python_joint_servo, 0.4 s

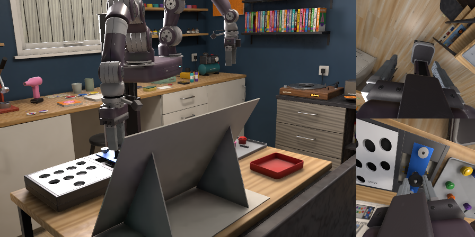R joints 74 47 32 63 0 38 104, 193 -647 916, 0 -1 -100, -3 100 -1, 36. L joints 0 9 17 116 0 37 0, 379 190 1087, 0 0 -100, 0 -100 0, 94. Torso joints 800. Base. Camera 736 -1547 1263, -34 91 -25, 94 34 -3
right.servo_j([1.289, 0.815, 0.551, 1.104, -0.001, 0.663, 1.824])
right.gripper.move(0.036)
left.servo_j([0.007, 0.164, 0.303, 2.030, -0.001, 0.645, -0.006])
left.gripper.move(0.094)
torso.move(0.800)
base.move(0.000, 0.000, 0.000)

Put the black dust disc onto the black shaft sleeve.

right.servo_j([1.289, 0.887, 0.554, 1.064, -0.001, 0.627, 1.824])
right.gripper.move(0.026)
